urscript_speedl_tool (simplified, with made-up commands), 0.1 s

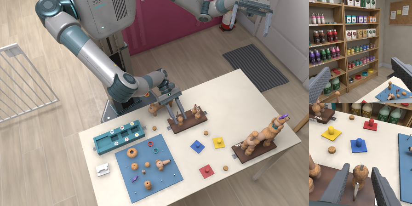R 53 1129 613, 39 63 -67, -86 0 -51, 46. L 337 679 781, -32 7 -94, -94 -13 31, 128. Base. Camera 2018, -7 84 54, 100 8 0

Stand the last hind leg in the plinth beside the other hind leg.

right: speedl(in_tool([0.088, 0.001, -0.083, 0.01, -0.18, 0.01]), a=5)
right: rq_move(163)
left: speedl(in_tool([0.000, 0.000, 0.000, 0.00, 0.00, 0.00]), a=5)
left: rq_move(0)
set_base([0.000, 0.000, 0.00])
